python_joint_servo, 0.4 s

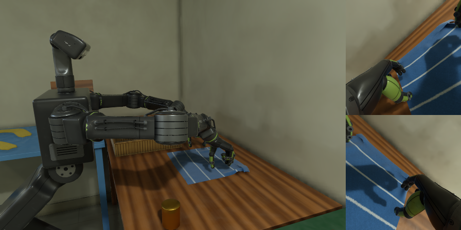R joints 94 35 -106 89 60 -55 63, 604 -147 43, 0 0 -100, 100 8 0, 59, tips 15 10 124, 24 83 125, 6 84 126, -10 40 66, -21 39 60. L joints 83 30 -89 86 53 -64 59, 607 104 43, 0 -1 -100, -100 9 0, 58, tips 15 -11 125, 24 -84 125, 7 -83 125, -10 -40 66, -22 -39 59. Torso joints 314. Base. Camera 135 -969 488, 29 93 -24, 95 -31 -2
right.servo_j([1.641, 0.612, -1.844, 1.549, 1.053, -0.958, 1.093])
right.gripper.move(0.059)
right.move_thumb(0.015, 0.010, 0.124)
right.move_index(0.024, 0.083, 0.125)
right.move_middle(0.006, 0.084, 0.126)
right.move_ring(-0.010, 0.040, 0.066)
right.move_little(-0.021, 0.039, 0.060)
left.servo_j([1.449, 0.529, -1.558, 1.505, 0.932, -1.124, 1.025])
left.gripper.move(0.058)
left.move_thumb(0.015, -0.011, 0.125)
left.move_index(0.024, -0.084, 0.125)
left.move_middle(0.007, -0.083, 0.125)
left.move_ring(-0.010, -0.040, 0.066)
left.move_little(-0.022, -0.039, 0.059)
torso.move(0.314)
base.move(0.000, 0.000, 0.000)

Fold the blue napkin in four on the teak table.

right.servo_j([1.577, 0.602, -1.853, 1.528, 0.978, -0.918, 1.132])
right.move_middle(0.006, 0.083, 0.126)
left.servo_j([1.394, 0.519, -1.577, 1.482, 0.871, -1.073, 1.051])
left.move_index(0.024, -0.083, 0.126)
left.move_little(-0.021, -0.039, 0.058)
